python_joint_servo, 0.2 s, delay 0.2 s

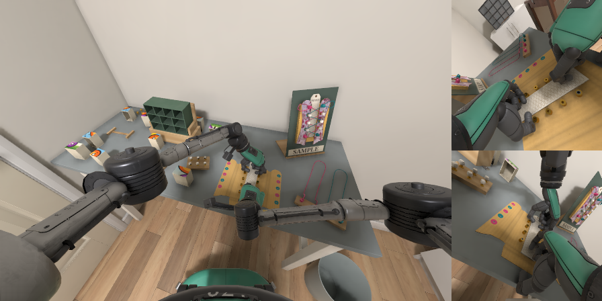R joints 59 36 -100 123 9 -98 110, 365 -71 1, 9 -4 -100, 95 -30 10, 32, tips 15 14 108, 16 79 109, 6 43 74, -10 40 66, -22 39 59. L joints 70 -3 -82 39 104 -64 -78, 502 -114 0, 0 0 -100, 31 95 0, 9, tips 17 -29 106, 18 -64 108, 6 -43 74, -10 -40 66, -21 -39 60. Torso joints 282. Base. Head 0 41. Camera 121 0 538, 69 0 -72, 0 -100 0
right.servo_j([1.027, 0.630, -1.738, 2.149, 0.149, -1.708, 1.926])
right.gripper.move(0.032)
right.move_thumb(0.015, 0.014, 0.108)
right.move_index(0.016, 0.079, 0.109)
right.move_middle(0.006, 0.043, 0.074)
right.move_ring(-0.010, 0.040, 0.066)
right.move_little(-0.022, 0.039, 0.059)
left.servo_j([1.221, -0.050, -1.434, 0.686, 1.819, -1.119, -1.359])
left.gripper.move(0.009)
left.move_thumb(0.017, -0.029, 0.106)
left.move_index(0.018, -0.064, 0.108)
left.move_middle(0.006, -0.043, 0.074)
left.move_ring(-0.010, -0.040, 0.066)
left.move_little(-0.021, -0.039, 0.060)
torso.move(0.282)
base.move(0.000, 0.000, 0.000)
head.move(0.000, 0.720)

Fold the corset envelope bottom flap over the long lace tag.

right.servo_j([1.027, 0.630, -1.738, 2.146, 0.148, -1.704, 1.926])
right.move_thumb(0.015, 0.015, 0.109)
right.move_index(0.015, 0.079, 0.109)
left.servo_j([1.209, -0.076, -1.427, 0.632, 1.820, -1.120, -1.393])
left.gripper.move(0.010)
left.move_thumb(0.018, -0.028, 0.107)
left.move_index(0.017, -0.065, 0.108)
left.move_ring(-0.010, -0.041, 0.066)
